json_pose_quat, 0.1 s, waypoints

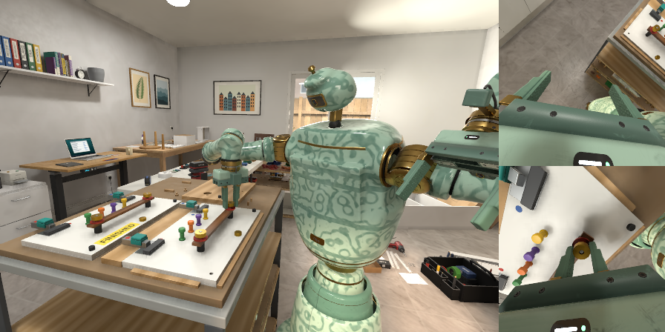R 400 -182 87, 1 -1 -100, -100 5 -1, 29. L 370 372 254, 54 -22 -81, -38 -92 -1, 110. Base. Camera 809 489 376, -57 -80 -20, -81 58 2
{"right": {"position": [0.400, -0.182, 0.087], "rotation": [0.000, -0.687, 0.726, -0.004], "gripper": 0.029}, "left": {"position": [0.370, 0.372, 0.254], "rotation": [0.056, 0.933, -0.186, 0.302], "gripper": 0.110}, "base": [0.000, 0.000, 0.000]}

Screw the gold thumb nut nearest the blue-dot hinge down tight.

{"right": {"position": [0.398, -0.183, 0.087], "rotation": [-0.001, -0.431, 0.902, -0.004], "gripper": 0.000}, "left": {"rotation": [0.057, 0.935, -0.186, 0.298]}}
